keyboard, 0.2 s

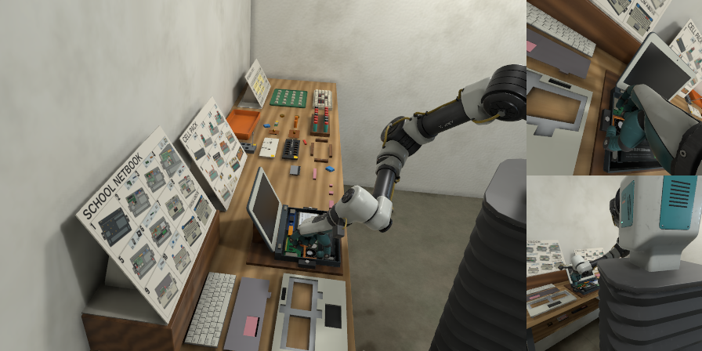R 156 750 867, 1 100 0, -91 0 42, 24, tips 16 20 106, 16 74 108, 6 44 74, -10 40 66, -22 39 59. Base. Camera 810, 2 50 87, 100 -3 0

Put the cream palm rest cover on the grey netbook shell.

> d2 s17 q13
